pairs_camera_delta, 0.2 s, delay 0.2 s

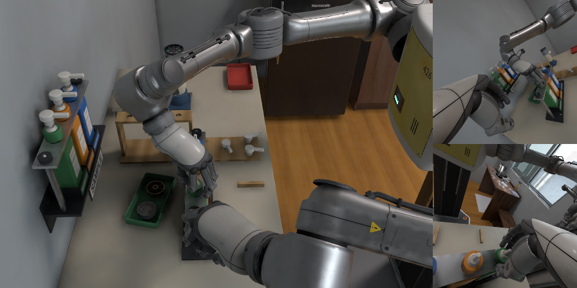R -46 85 923, 3 75 66, 80 38 -47, 35, tips 14 24 134, 26 76 136, 7 76 135, -11 43 71. L -11 159 690, -29 49 82, 66 73 -20, 30, tips 15 -28 134, 26 -73 135, 7 -74 135, -11 -43 71. Base. Camera 1638, -2 -75 -66

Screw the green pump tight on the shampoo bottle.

R: position x=+0 y=-1 z=+0 rotation rx=+0.4 ry=+9.7 rz=+8.4 grip=-23 thumb thumb_x=+1 thumb_y=+14 thumb_z=-3 index index_x=-1 index_y=-9 index_z=-1 middle middle_x=+0 middle_y=-8 middle_z=-2 ring ring_x=+0 ring_y=+0 ring_z=-1 | L: position x=+0 y=+0 z=+0 grip=+1 thumb thumb_x=+0 thumb_y=+1 thumb_z=+0 middle middle_x=+0 middle_y=+0 middle_z=+0 ring ring_x=+0 ring_y=+0 ring_z=+0 | base forward=+0 left=+0 turn_left=+0.0
